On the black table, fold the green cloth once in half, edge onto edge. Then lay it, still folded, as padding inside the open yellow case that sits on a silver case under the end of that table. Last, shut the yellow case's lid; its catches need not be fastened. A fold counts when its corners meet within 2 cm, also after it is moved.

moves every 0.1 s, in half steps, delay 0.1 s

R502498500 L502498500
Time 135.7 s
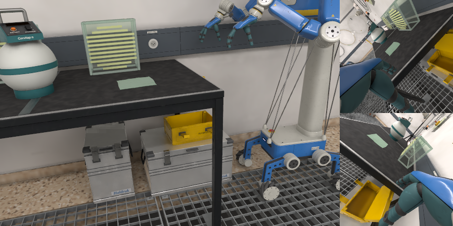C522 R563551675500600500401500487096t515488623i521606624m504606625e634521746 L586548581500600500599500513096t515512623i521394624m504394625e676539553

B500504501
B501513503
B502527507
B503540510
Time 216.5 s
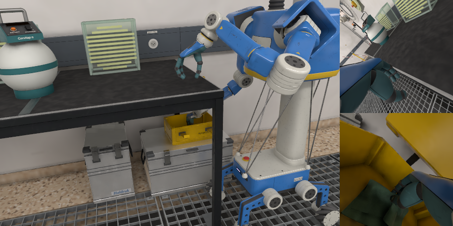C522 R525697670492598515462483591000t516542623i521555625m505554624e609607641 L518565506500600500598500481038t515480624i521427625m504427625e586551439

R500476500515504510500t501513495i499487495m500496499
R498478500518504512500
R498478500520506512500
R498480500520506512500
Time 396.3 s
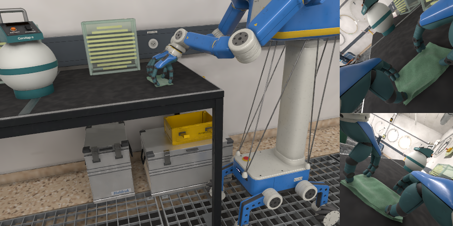C522 R480580582481593468412469465048t515515625i521578625m504578625e575547658 L489583553500600507596498527043t515483624i521425626m504424625e568537492

Lt500494499i500504499
Lt500498500i500502500m500502500
Rt499498499 Lt500501500
Lm500501501
R502496498
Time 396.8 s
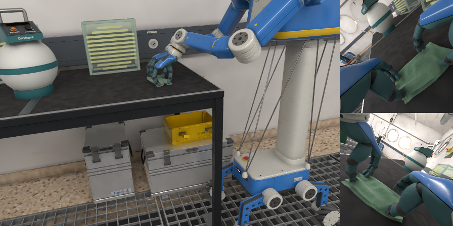C522 R480580582481593468412469465048t515515624i521578625m504578625e575547658 L489583553501600507596497527032t516477624i521431625m504428624e568537492

R502488498 Lt500501500
R500480500
R495474505504500500500t500501501
R487472510508502497500t501502501 Lt500501501
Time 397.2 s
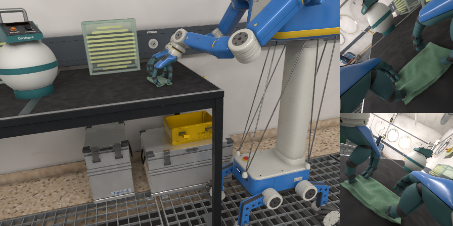C522 R480578582481593469412470464050t514513624i521578625m504578625e574546659 L489583553501600507596498527033t516478624i521431625m504429625e568537492

R480472515511502495500 Li500499501
R476474515513502492500
R480478515513502492500 Lm500500501
R485484510509502495500 Lt500499500i500501500m500501501
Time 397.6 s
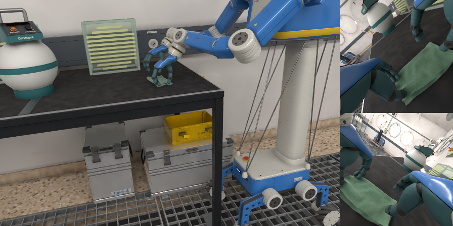C522 R475573586485596477410477463048t515515625i521578625m504578625e567543660 L489583553501600507596498527034t515479625i521430626m504429625e568537492

hold
Li500501500
Lt500499500i500501500
Lm500500501
Lt500499500i500501500
Lt500499500
R500498498 Lm500501500
R500500498 Lt500498499
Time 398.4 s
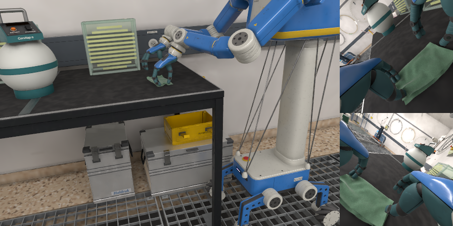C522 R474572587486597479409479463048t515515625i521578625m504578625e566542659 L489583553500600507596498527031t516477625i521432626m504431625e568537492

Li500501499
Li500501500
Lt499500500
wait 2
L504500500500500502500
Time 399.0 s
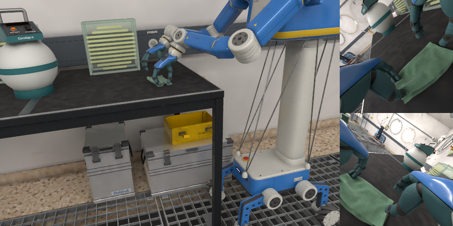C522 R474573587486597479409479463048t515515625i521578625m504578625e566542659 L489583553501600507596497527028t515476624i521433626m504432624e568537492

L504498500499500506500
L504498500499500508500t500501501i500498500m500498501
L504498500499500508500
L504498498t500510501i500488500m500489501
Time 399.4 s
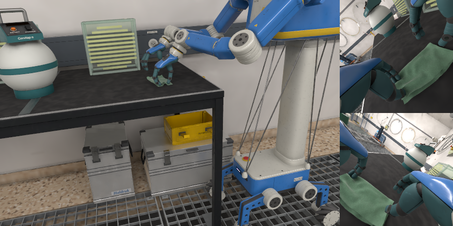C522 R474573587486597479409479463048t515515625i521578625m504578625e566542659 L489583553496600506596502527029t515476624i521432626m504431625e569538492

Lt500511500i500488500m500489500
Lt500512500
Lt500509499
Lt500507499i500498500m500497500
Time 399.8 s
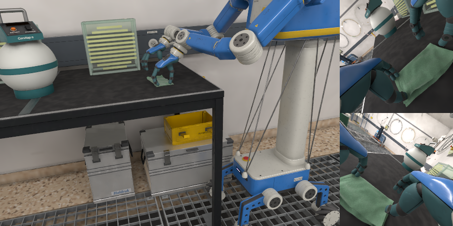C522 R474573587486597479409479463048t515515625i521578625m504578625e566542659 L489583553495600506596503527049t515486624i521421626m504422625e569538491

hold
Lm499496501
Lm500498500
hold
Lt501501501m500499500
Lt501500501
Lt500498501i500502500
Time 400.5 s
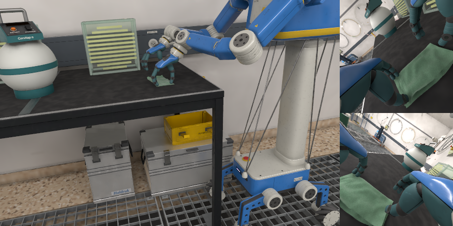C522 R474573587486597479409479463048t515515625i521578625m504578625e566542659 L489583553496600506596503527056t515490624i521420626m504419625e569538491

Lt500493500i500504500m500502500
L502496500t501488499i500507499m500504499
L502488498t501487499i500507499
L502476498i500505499m500504500
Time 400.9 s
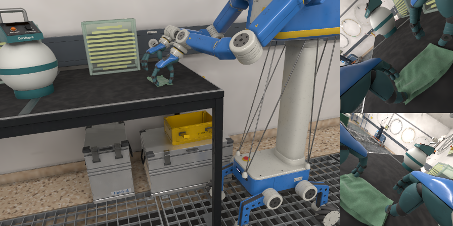C522 R474573587486597479409479463048t515515625i521578625m504578625e566542659 L489582553496600506596503527041t516480624i521426625m504422624e569538491

L501462494502500504500t500497500i500502500
L503452490507500507500t499503500i500498500m500500501
L502452486507500509500t499508501i500494501m500498501
L504458483507500507500t499508501
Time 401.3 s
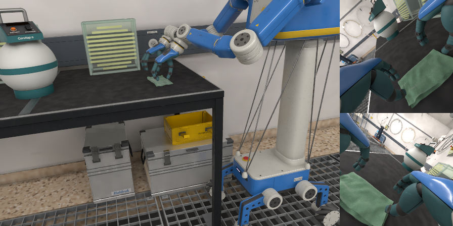C522 R474573587486597479409479463048t515515625i521578625m504578625e566542659 L489574552492599509596506527040t515479624i521426625m504423625e569537488

L503470490505500505500m500499500
hold
Li500499500
hold
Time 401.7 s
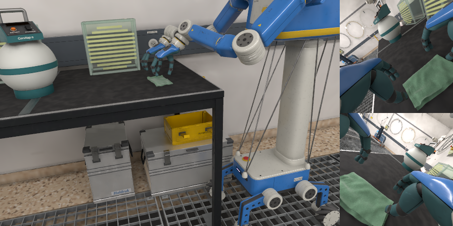C522 R474573587486597479409479463048t515515625i521578625m504578625e566542659 L489570550489599512596507527047t515485625i521422626m504422625e570537486

hold
hold
R503496494502494500500 L505492491
R507494489504488500500 L508488485
R510494481504478502500 L513482474
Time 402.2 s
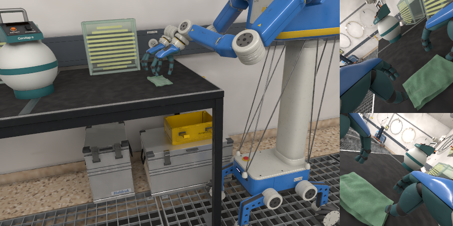C522 R474573586486597479410479461048t515515625i521578625m504578625e565541660 L489570550489599511596507527048t515485625i521422626m504422625e570537485

R513494474506470501500t500501500i500499500m500499500 L516478468
R515492472508464501500 L520472461e510492463
R517492470508462501500 L521468455
R516492468508460501500t500501500i500499500m500499500 L522464449
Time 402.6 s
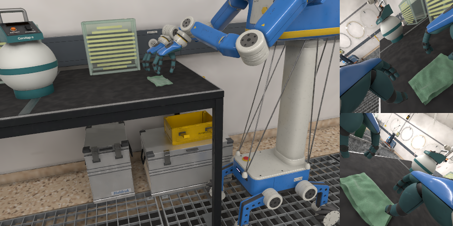C522 R476572581490598482421481441046t515516625i521577625m504577625e559536662 L492565543489599511596507527048t515485625i521422626m504422625e573536478

R516492468508460499500 L526462447
R516492468508460499500t500505499i500497499m500498499 L528458444500502498500
R518492468508462499500t500501500i500499500m500499500 L528456448500506498500
R518492468508460501500t500504500i500497500m500498500 L529452452498510498500
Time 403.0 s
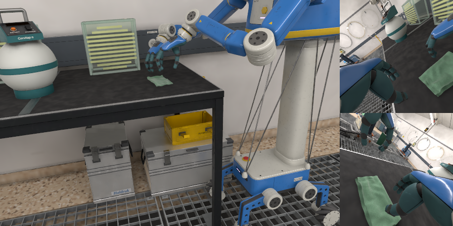C522 R480571575495599485441485421042t515519624i521575625m504576625e552531660 L497558532490599512596507526048t515485625i521422626m504422625e577534468

R516492468508460501500t500499500i500501500m500501500 L529446458496514498500e508470453
R516492468508460501500i500500501m500499500 L530444462494518497500
R518492468508460499500t500499500i500500501 L530442464494520497500
R516492468508460501500i500499500 L530444466494520497500
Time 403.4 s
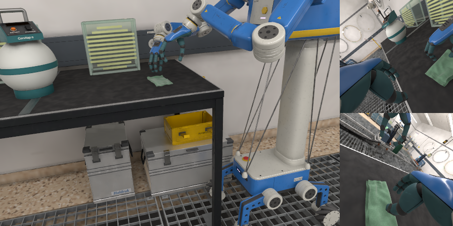C522 R483570569498599490466490406042t515518624i521575626m504575625e545528656 L503547524492599509599506515048t515485625i521422626m504422625e579528459

R516492468508462501500i500498499 L530444466496518497500
R516492468508460501500t500501500m500499500 L530442464496520497500
R518494468508460499500m500499500 L530442464493520495500
R517494470508462499500t500505500i500497500m500499500 L530442466493520495500
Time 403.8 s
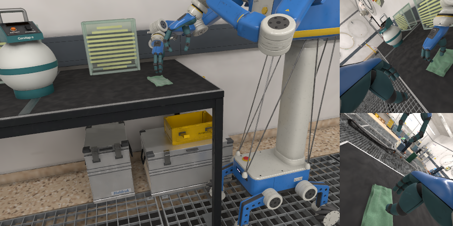C522 R486569563499600495494495400040t515519624i521573625m504574625e539526649 L509536517496600506600504501048t515485625i521422626m504422625e581521451

R515498472506466501500t500501500i500501500 L530444468494518497500
R512510480504470502500i500501500 L529450470496516497500
R509524489502474500500 L527452473496516497500
R505536495502478500500 L521460475496514497500
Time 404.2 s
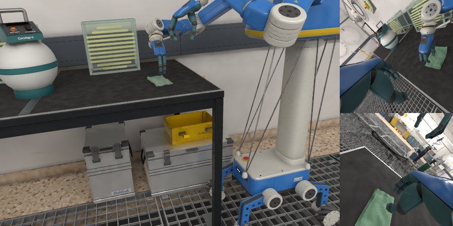C522 R488571558500600499518499402038t515520624i521573625m504574625e535525642 L514526510499600503599501488048t515485625i521422626m504422625e584515445

R504544500502480500500 L516468482496510498500
R502540502500482500500 L513476488498508498500
R500532502500486500500 L509482491
R502518500500492502500 L505488495500502500500
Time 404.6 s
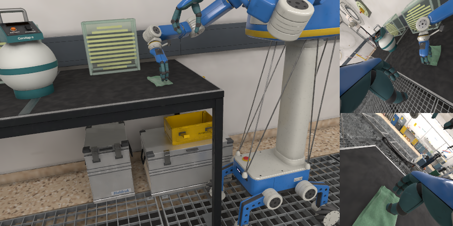C522 R489579557500600500531500405039t515520624i521574625m504574625e535527637 L517520506500600500598500481048t515485625i521422626m504422625e585511443

R502504500 L504494500
hold
hold
hold
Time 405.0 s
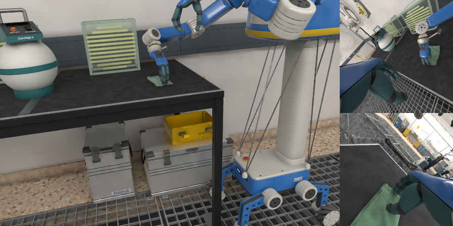C522 R488581557500600500533500406039t515520624i521574625m504574625e535527637 L518519506500600500598500481048t515485625i521422626m504422625e585511442

hold
R502496502 L502498502
R502496504
L502498502
hold
L502498502
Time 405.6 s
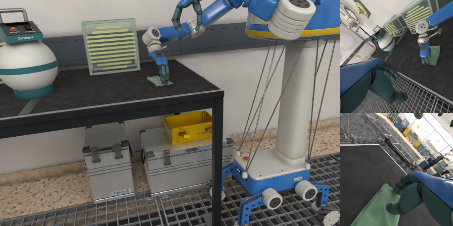C522 R489581558499600500533500406039t515520624i521574625m504574625e535527637 L518519506500600500598500481048t515485625i521422626m504422625e585511443

hold
R502500500
R502504500
R502508502
R502510502
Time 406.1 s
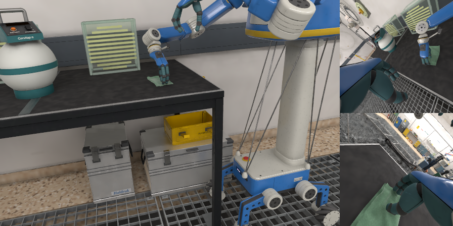C522 R489582558499600500533500406039t515520624i521574625m504574625e535528637 L518519506500600501598500481048t515485625i521422626m504422625e585511443

R502508500
R502508500
hold
R500508502
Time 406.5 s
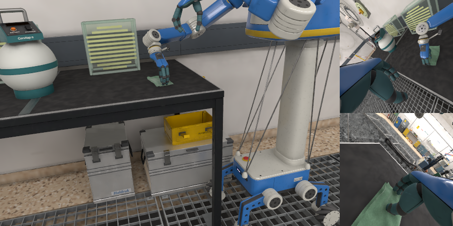C522 R489583557499600500533500406039t515520624i521573625m504573625e535528636 L518519506500600500598500481048t515485625i521422626m504422625e585511443

Rt500501500i500500501
Rm500501501
hold
Rt500505499i500497499m500499500
R502508502t501515497i500490498m500496499
Rt502524494i499485496m500493498
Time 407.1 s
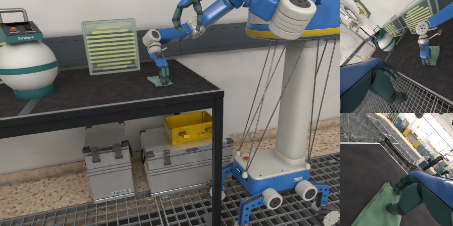C522 R488583557499600499533500406035t515522624i521571625m504572625e535528636 L518519506500600501598500481048t515485625i521422626m504422625e585511443

Rt502522494i499486496m500492498
Rt501516495i500489497m500493499
Rt500506498i500495499
R502502502t500500501i500498501m500499502
